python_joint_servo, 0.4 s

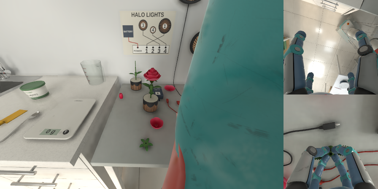R joints 14 106 -98 116 32 -12 -4, 59 -570 887, -1 0 -100, 43 90 -1, 10, tips 0 -12 123, 11 0 122, 0 11 123, -12 0 122. L joints 99 60 -57 98 -67 112 -24, 412 214 1366, 0 0 -100, 0 -100 0, 126, tips 0 73 123, 73 0 123, 0 -73 123, -73 0 123. Torso joints 613. Base. Head -59 34. Camera 121 -77 1225, 42 -71 -57, -86 -51 0
right.servo_j([0.243, 1.844, -1.703, 2.018, 0.567, -0.206, -0.075])
right.gripper.move(0.010)
right.move_thumb(0.000, -0.012, 0.123)
right.move_index(0.011, 0.000, 0.122)
right.move_middle(0.000, 0.011, 0.123)
right.move_ring(-0.012, 0.000, 0.122)
left.servo_j([1.726, 1.041, -0.987, 1.702, -1.170, 1.958, -0.412])
left.gripper.move(0.126)
left.move_thumb(0.000, 0.073, 0.123)
left.move_index(0.073, 0.000, 0.123)
left.move_middle(0.000, -0.073, 0.123)
left.move_ring(-0.073, 0.000, 0.123)
torso.move(0.613)
base.move(0.000, 0.000, 0.000)
head.move(-1.038, 0.600)

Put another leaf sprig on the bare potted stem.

right.servo_j([0.362, 2.024, -1.617, 2.114, 1.324, -0.314, -0.791])
right.gripper.move(0.000)
right.move_thumb(0.000, -0.004, 0.118)
right.move_index(-0.001, 0.000, 0.116)
right.move_middle(0.000, -0.002, 0.115)
right.move_ring(0.000, 0.000, 0.116)
left.servo_j([1.727, 1.038, -0.988, 1.700, -1.171, 1.958, -0.412])
